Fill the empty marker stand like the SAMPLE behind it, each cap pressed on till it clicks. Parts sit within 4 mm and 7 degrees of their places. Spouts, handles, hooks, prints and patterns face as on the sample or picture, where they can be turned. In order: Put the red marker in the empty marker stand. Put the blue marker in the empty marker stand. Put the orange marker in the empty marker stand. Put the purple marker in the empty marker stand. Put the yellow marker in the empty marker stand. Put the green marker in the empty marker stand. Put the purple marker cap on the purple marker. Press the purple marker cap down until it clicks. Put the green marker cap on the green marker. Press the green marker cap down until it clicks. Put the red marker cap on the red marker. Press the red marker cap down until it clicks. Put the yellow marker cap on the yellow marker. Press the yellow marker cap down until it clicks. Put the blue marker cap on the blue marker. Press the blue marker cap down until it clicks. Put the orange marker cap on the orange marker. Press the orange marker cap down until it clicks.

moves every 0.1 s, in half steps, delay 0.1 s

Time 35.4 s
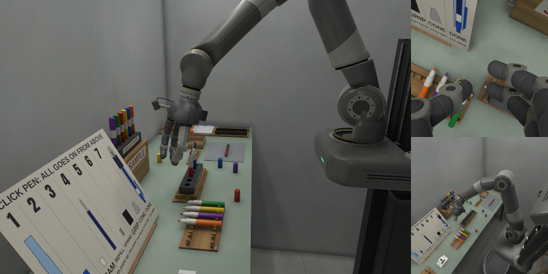C518 R477588466477597490477504597017t500479676i530519678m500519678r470624657e572462484

R511550426524528466500e411550457
R516558419525530462500e404562441
R517562417525530462500
R517560423523528464500
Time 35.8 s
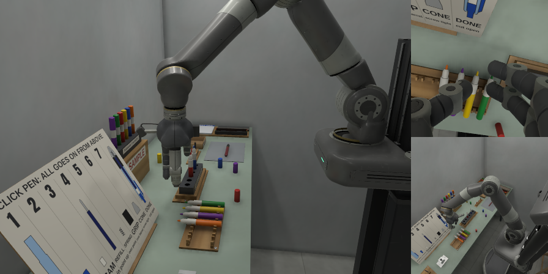C518 R480598451503600509498491600017t500479676i530519678m500519678r470624657e553472474

R516552431520526467500
R514540448514520477500
R508528468509512486500
R505512485504506491500
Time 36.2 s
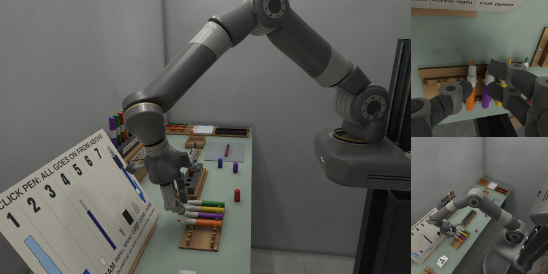C518 R483610436529594521513475596017t500479676i530519678m500519678r470624657e537489459

hold
R500500500500500500500
hold
hold
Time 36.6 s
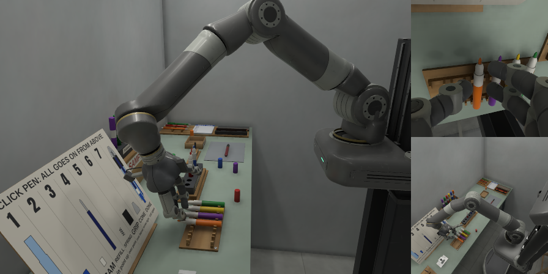C518 R484611434533592522514472595017t500479676i530519678m500519678r470624657e534493457

R501510504
R502526508498502502500
R502534510
R502534510
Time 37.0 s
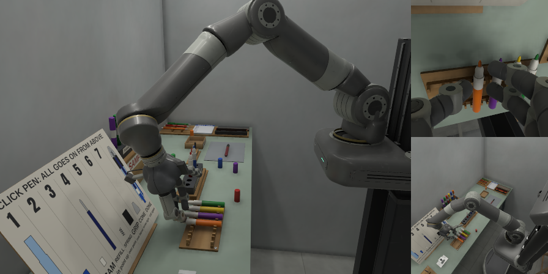C518 R484614435532592522515473595017t500479676i530519678m500519678r470624657e534494457

R502530510
R500524508
R499514506
hold
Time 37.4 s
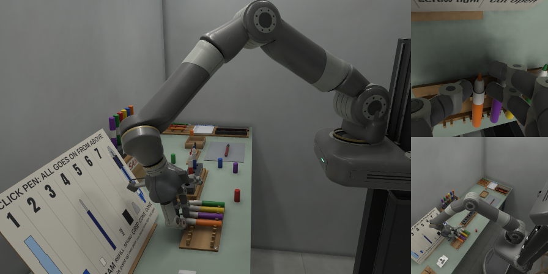C518 R485621436532592521515473595017t500479676i530519678m500519678r470624657e532496458

hold
Rt500505500i500495500m500494500
R500502502498500500500
Rt500505500i500495500
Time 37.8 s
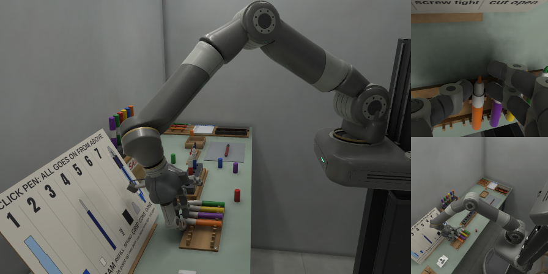C518 R484621437532592521515473595015t500480676i530518678m500518678r470624657e532496458

R500496500t500503499i500498499m500498499r500500501
R501484496t500509496i500495497m500493496r500495504
R501464496t500513494i500492496m500490495r500493506
R509442512497494507500t500511495i500494497r500493506e531452520
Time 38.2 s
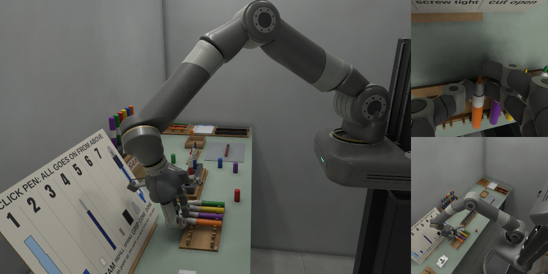C518 R484620436532593520515474595009t500483676i530513677m500515678r470624658e532495458

R518430535493488514500t500511495i500494498m500487495r500492506e556422541
R529438561486482521500t500511496m500485495r500492506e580404559
R537456578483478528500r500492506e596402568
R540464586480474531500m500485494r500492505
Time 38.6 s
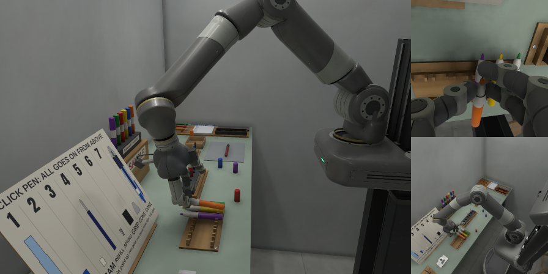C518 R488607444520596517510481598007t500485674i530506674m500516678r470614665e544480466

R541464587478474531500i500499500m500484494r500492505
R540466586480474531500t500509496m500485494r500492505e618434537
R534472573483478526500t500508497i500500501m500486495r500492505e599452514
R527476560486482521500t500507498i500501501m500488496r500493504e577468508
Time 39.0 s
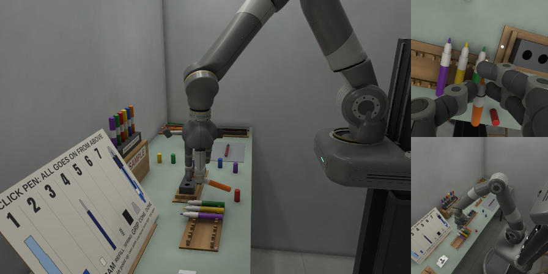C518 R496599462494600503492496600007t500486675i530505674m500517679r470605671e569462478

R522480557488484519500t500506498r500496502e565476509
R524480556487486517500t500505498i500502501m500489496e559482508
R523482550489486517500t500504498i500503501r500499500e549486508
R520484545491486516500i500503501m500490496r500498500
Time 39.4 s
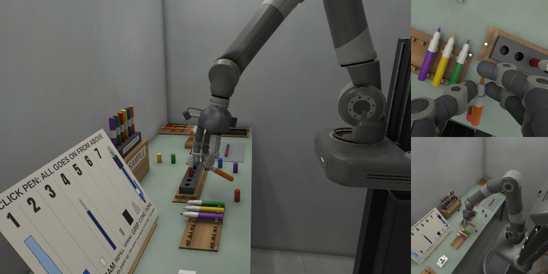C518 R502594476477597490479505598008t500485675i530506675m500517679r470598675e588455480

R517484543491486514500t500504499m500489496r500498501
R519484543489486515500r500497501
R519484543489486517500t500505498m500489496
R516486546489486517500t500506498
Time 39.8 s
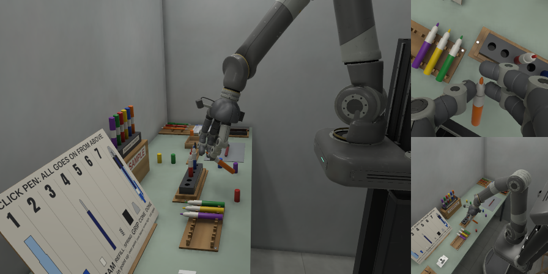C518 R506591485468593482469508595008t500484676i530508676m500516679r470596676e594454482

R516486546487484517500
R514486546488484519500
R514486548488484519500
R512488555485480524500
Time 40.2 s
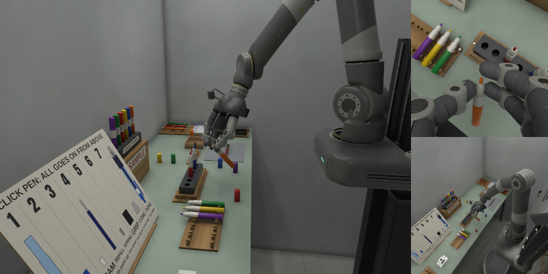C518 R509587494458586470458511590008t500484676i530508676m500516679r470594676e597454486

R508488566482476530500
R502490569480472533500
R493496565478470533500
R483502563477470536500e477564632
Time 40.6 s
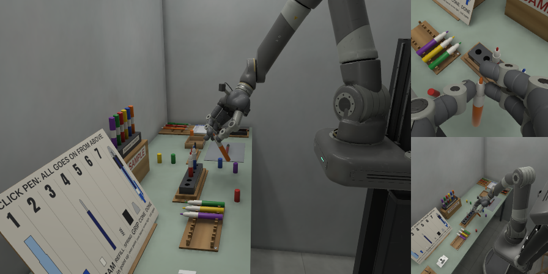C518 R511584509448568449438511577008t500484676i530508676m500516679r470594676e595461509

R474504563475470538500e463580624
R463508557477470536500e450590611
R442516543481476528500e449594597
R432518527486482521500
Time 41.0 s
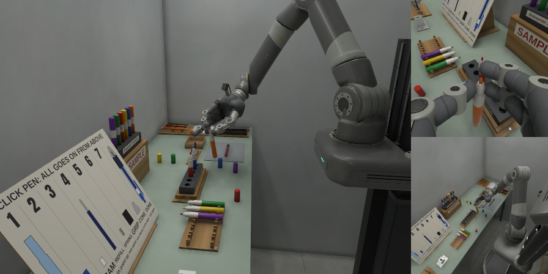C518 R506584521446545429422504562008t500484676i530508676m500516679r470594676e588475529

R446512513493490514500
R464506505497496507500
R484502499
hold
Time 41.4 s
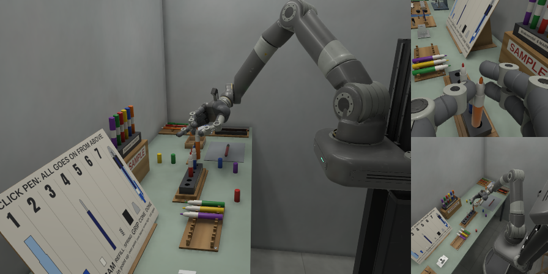C518 R493586525449534421416499554008t500484676i530508676m500516679r470594676e581489541

hold
R502514498500500502500
R501528496499500504500
R499530494
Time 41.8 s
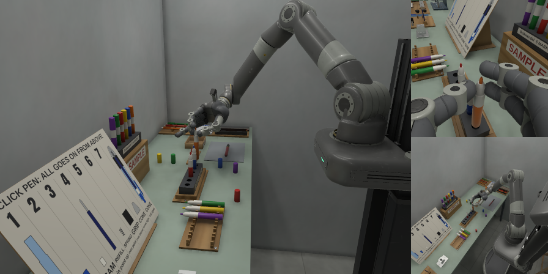C518 R493587525449534421416498554008t500484676i530508676m500516679r470594676e581489541

R496524493
R496518493t500505498
R498512498
R500506502
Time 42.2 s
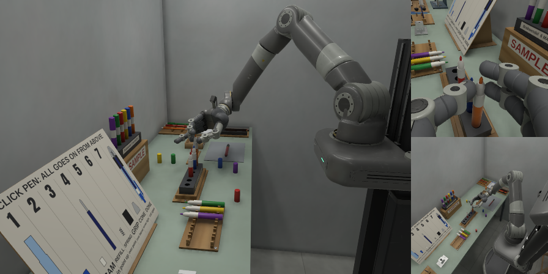C518 R493593523448533421416498554008t500484676i530508676m500516679r470594676e579493544

hold
hold
hold
R500514500
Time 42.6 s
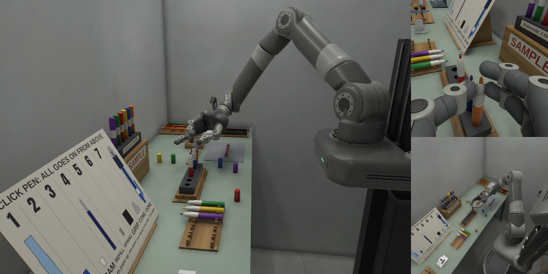C518 R493594524448533421416498554008t500484676i530508676m500516679r470594676e579494544

R500528500
R500532500
R500528500
R502516500
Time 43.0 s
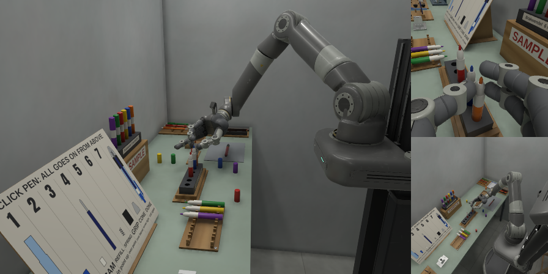C518 R493600524448533421416498554008t500484676i530508676m500516679r470594676e578498546

hold
R500502500
hold
Rt500504499m500492497
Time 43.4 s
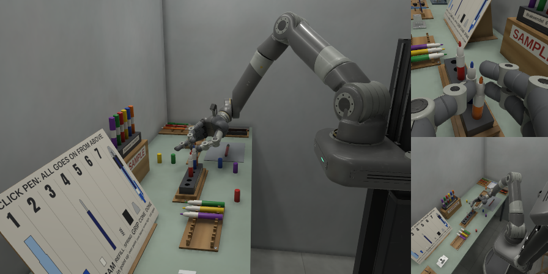C518 R493600524448533421416497554008t500484676i530508676m500516679r470594676e578498547

Rt500501500m500497499
R502502500500502500500t500499500i500501500m500501500
Rt500498500i500503500m500502500
R500502500500502500500t500497500i500504500m500503500
R500500500t500496500i500504500m500503500
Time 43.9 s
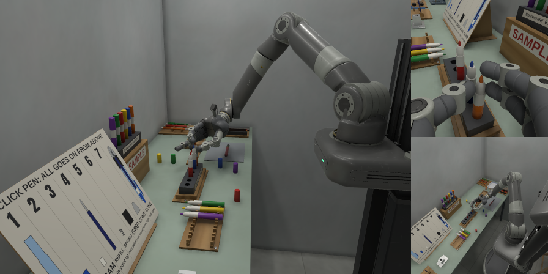C518 R493601524447532421417497555012t500483676i530510676m500518679r470594676e578498547

R502496500500502500500
R500482500i500504501r500514493
R500466498502500500500i500505502m500500499r500517491
R499446486507504492500i500505502m500499499r500517490
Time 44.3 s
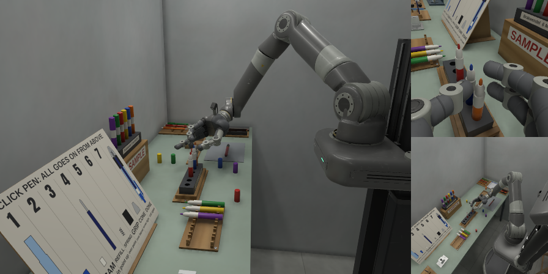C518 R493598524446533422417497556017t500479676i530514676m500520679r470601673e579497546

R498438472511510483500r500516489
R497450456515518474500r500514490e510404410
R497472446520524467500i500501500r500511492e510406394
R496480442523528464500i500501500
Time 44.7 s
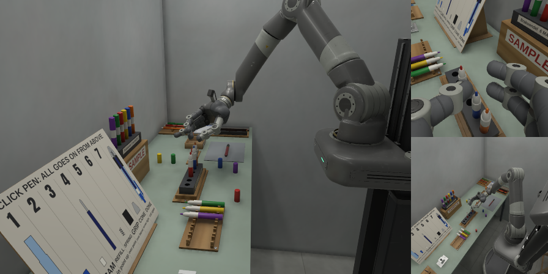C518 R492588517445548432424504564017t500479676i530518678m500519678r470621660e581480532

R495480438523530463500r500502498
R495482440523528464500
R497484446522526467500r500502498
R496486452520524469500r500503497
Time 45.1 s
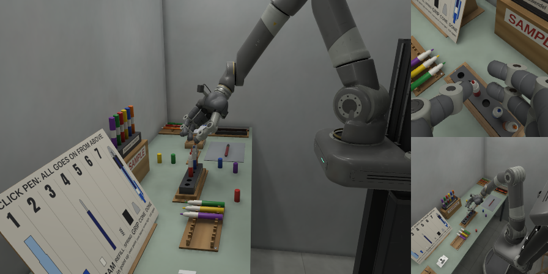C518 R491584504449572454442510581017t500479676i530519678m500519678r470622659e583463505

R494490454517522472500
R493492458515520474500
R496494460515518476500
R495498458515518476500r500504496
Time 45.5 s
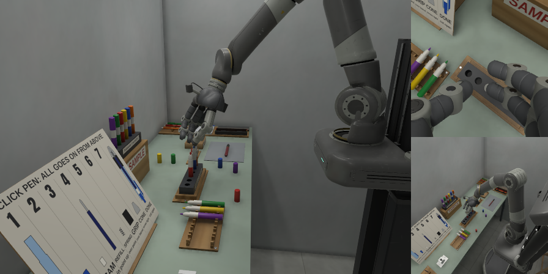C518 R490583495459587472458510590017t500479676i530519678m500519678r470622659e587457488

R494504454514520477500
R492506453514520477500
R494510450515520476500
R493516446517520474500
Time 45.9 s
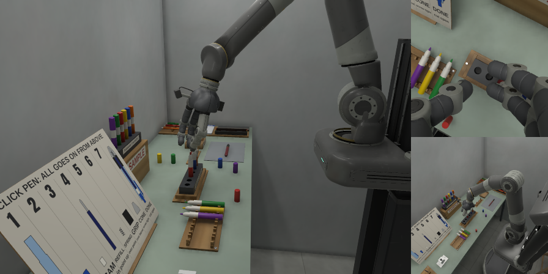C518 R489583485472595486473506596017t500479676i530519678m500519678r470622659e585456480

R494522444517522474500
R492532434519524472500
R491544418522528467500
R487556409523530464500
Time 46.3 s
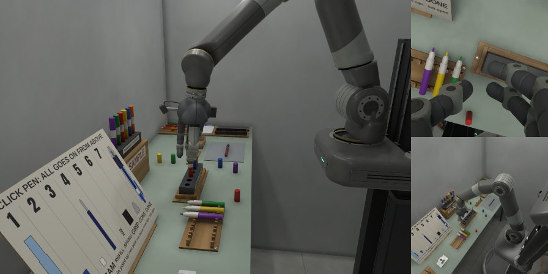C518 R488589472492600502490497599017t500479676i530519678m500519678r470622659e575460472

R488566406521528465500
R489568410520526467500
R491566416518524470500
R493558428515520476500
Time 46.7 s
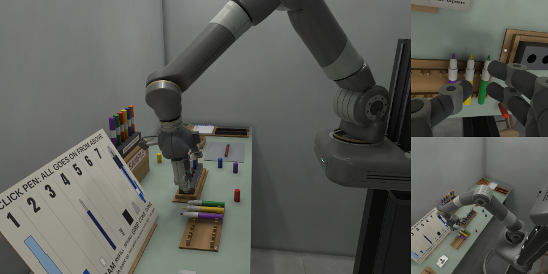C518 R486603452521596517509481598017t500479676i530519678m500519678r470622659e552474457

R496542450511514483500
R499522474504508491500
R500508490
R500502498500500500500
